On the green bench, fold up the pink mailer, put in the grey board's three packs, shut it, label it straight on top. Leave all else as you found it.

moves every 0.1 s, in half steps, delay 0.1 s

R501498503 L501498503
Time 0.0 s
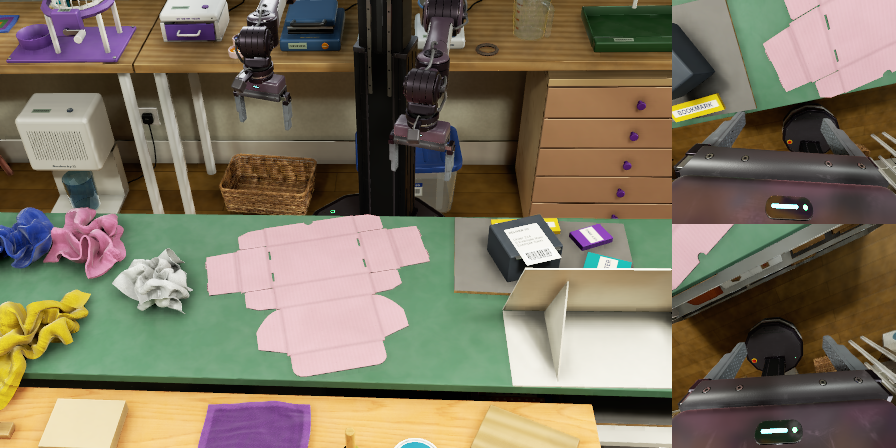C540 R442764657500600500407500537110e452715747 L532764601500600500407500537110e552713689

B503499502
B509497507
B518494515
B528492522
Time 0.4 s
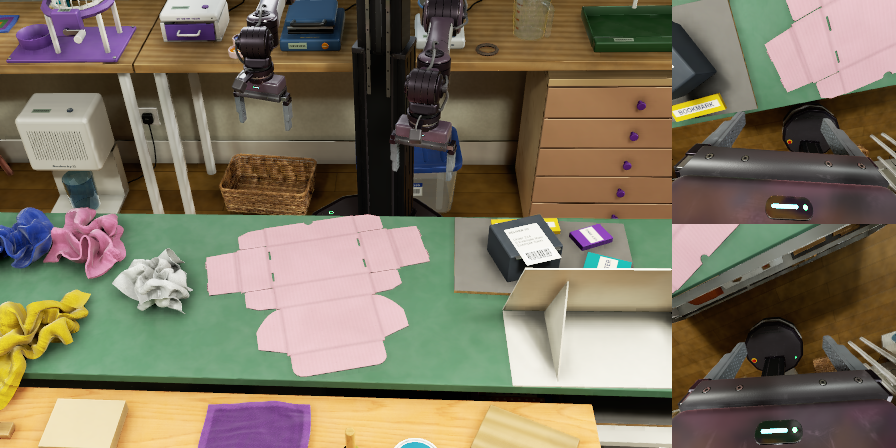C540 R443763655500600500407500536110e450715745 L532764600500600500407500536110e551713688

B536490527
B541488532
B545487536
B548487537
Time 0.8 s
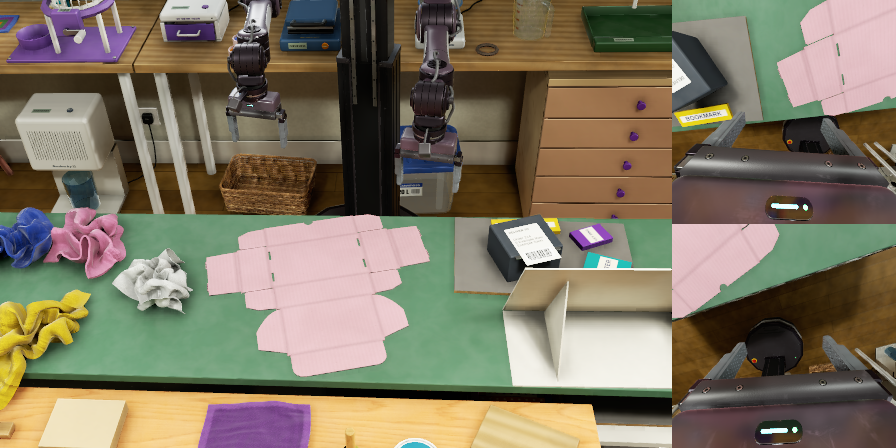C540 R440764634500600500404500527110e441715728 L535764588500600500404500527110e546713679

R501498506 B548487537
B546487537
B543488535
B538489530
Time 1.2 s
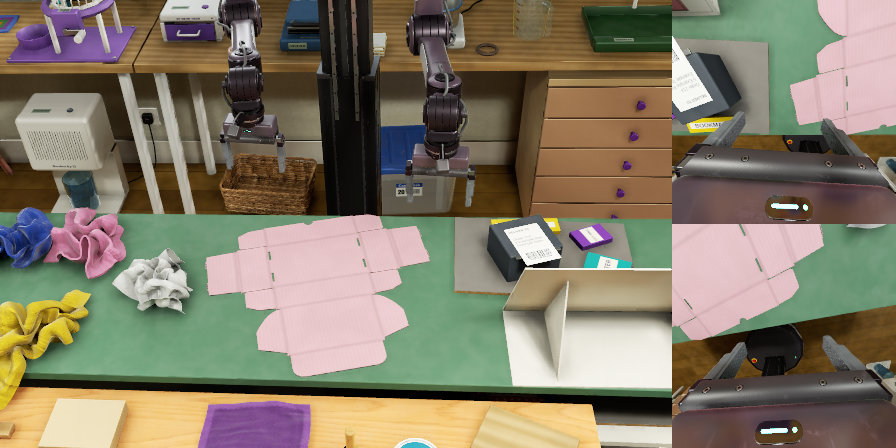C540 R440764609500600500401500516110e430715702 L539764574500600500401500516110e541713666

B532491525
B524493519
B515495512
B506498505
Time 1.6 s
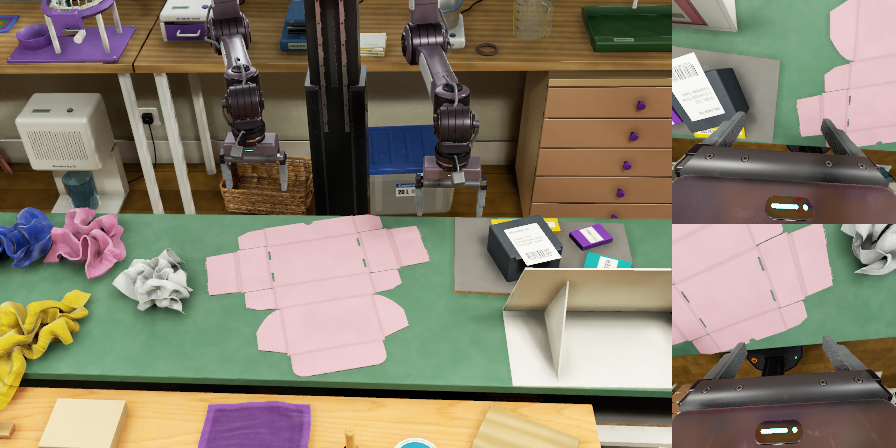C540 R442764593500600501400500509110e425715684 L543764565500600501400500509110e538713657

hold
hold
hold
hold
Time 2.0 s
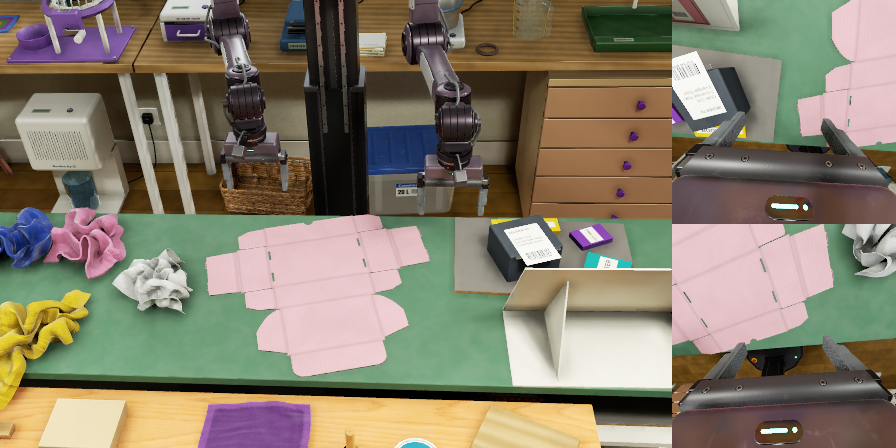C540 R442764594500600500400500509110e424715682 L544764566500600500400500509110e537713656

hold
hold
hold
hold
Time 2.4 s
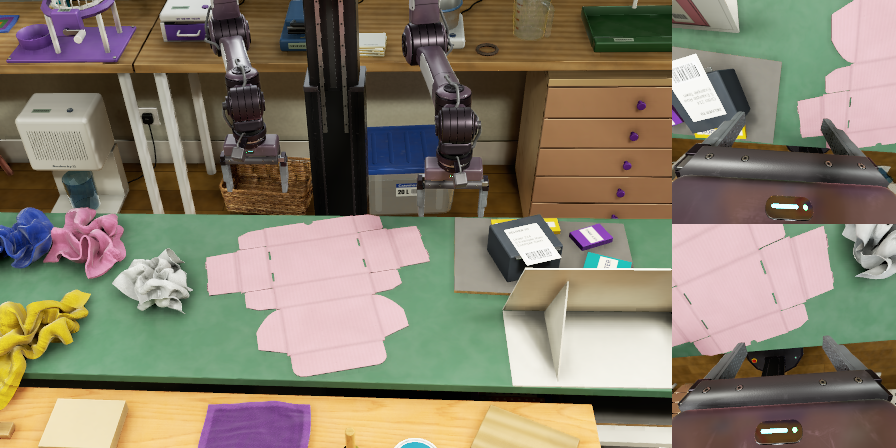C540 R442764593500600500400500509110e424715682 L544764565500600500400500509110e537713656

hold
hold
R501498496
R507494483494498501500
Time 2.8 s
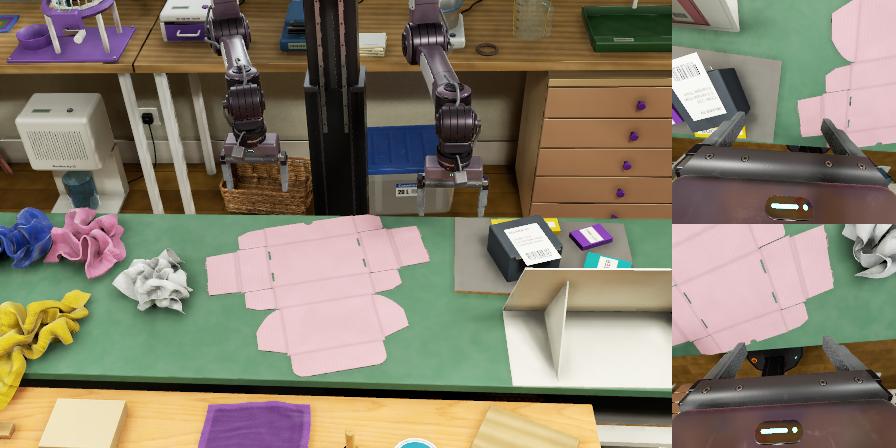C540 R442764593500600500400500509110e424715682 L544764565500600500400500509110e537713656

R518490466486494503500
R529486449481492504500
R540478433474490502500
R551470419470486502500
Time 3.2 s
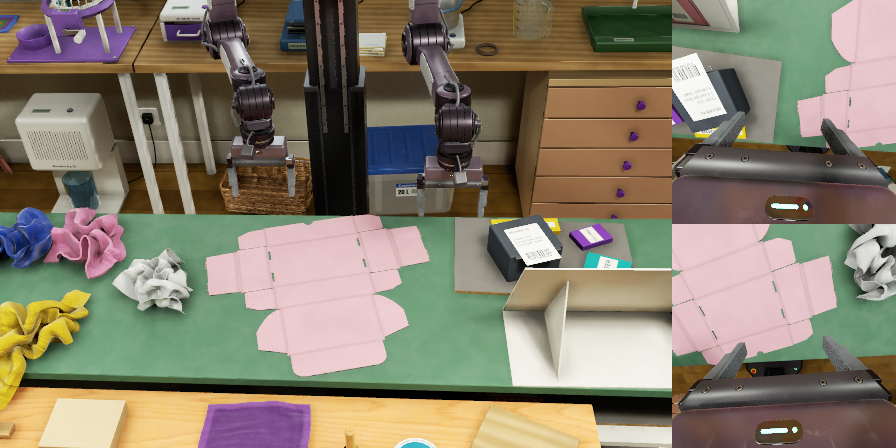C540 R447762583498599489400498504110e423715678 L544764565500600500400500509110e537713656

R564464410466484501500e487490439
R578460407462480499500e482484433
R587456411463476495500e481478427
R593456420462474492500e480472425
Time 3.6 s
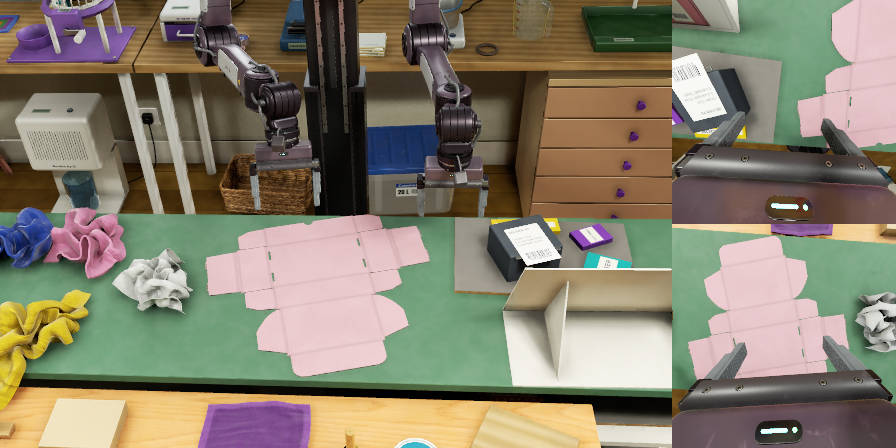C540 R463754563501593463400497491110e420713665 L544764565500600500400500509110e537713656

R596460434466472490500e477466422
R592468448474468488500e476458420
R579480463482468488500e476452420
R560494477492470490500e474444423
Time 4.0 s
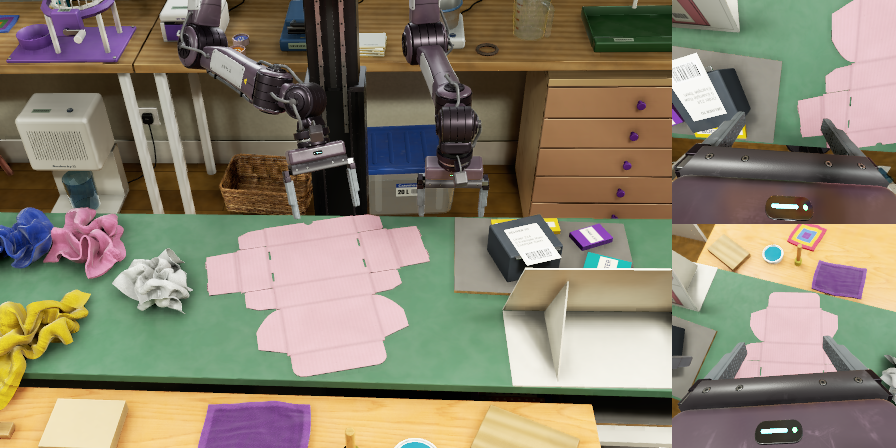C540 R483746549517582445405500469110e414705648 L544764565500600500400500509110e537713656

R534508491503472492500e475438426
R504518498511476495500e474432430
R472524503517484499500e474428437
R440522504524492504500e477424444
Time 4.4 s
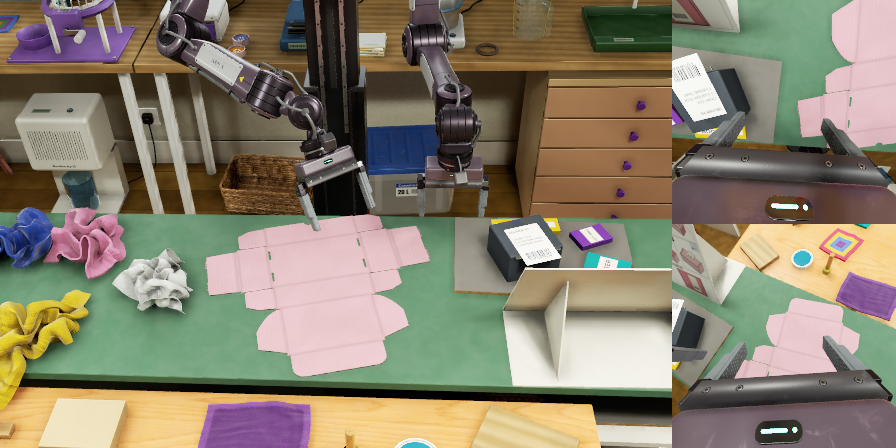C540 R489749546530582452412505452110e408692632 L544764565500600500400500509110e537713656

R417518503529500507500e480424451
R401510502531508508500e483426457
R391500502531516511500e488428463
R391490502528520511500e490434472
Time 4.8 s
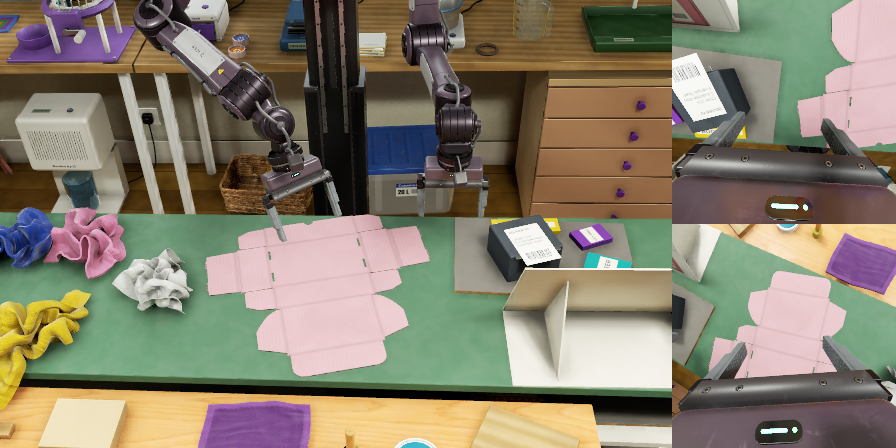C540 R470753546525592470411510456110e402676621 L544764565500600500400500509110e537713656

R394482502525522509500e491442477
R404476504522524510500e494446484
R417474505518522509500e500458486
R436476506514518507500e501466491
